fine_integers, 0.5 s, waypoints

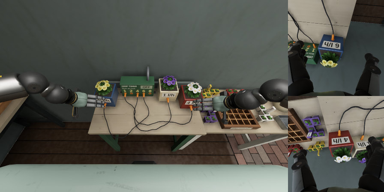R 459 -378 1048, 41 5 -91, 2 100 6, 126, tips 0 -88 137, 23 86 139, 0 86 139, -23 86 139. L 482 326 1046, 40 -6 -91, 2 100 -6, 126, tips 0 87 137, 23 -86 139, 0 -87 139, -23 -86 139. Base. Head 0 54. Camera 127 0 1608, 59 0 -81, 0 -100 0
45881,-37779,104831,412,27130,755,12610,0,-8790,13724,2303,8622,13890,0,8626,13913,-2303,8588,13933,48153,32550,104647,72,27251,-880,12610,0,8717,13724,2303,-8645,13944,0,-8650,13924,-2303,-8617,13877,0,0,0,17,9431

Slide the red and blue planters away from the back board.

40451,-39336,105145,508,27105,1211,12610,0,-8809,13696,2303,8618,13895,0,8650,13898,-2303,8611,13949,42746,34321,104874,-162,27205,-1145,12610,0,8725,13714,2303,-8655,13891,0,-8674,13891,-2303,-8694,13841,-19,0,1,-3,9428
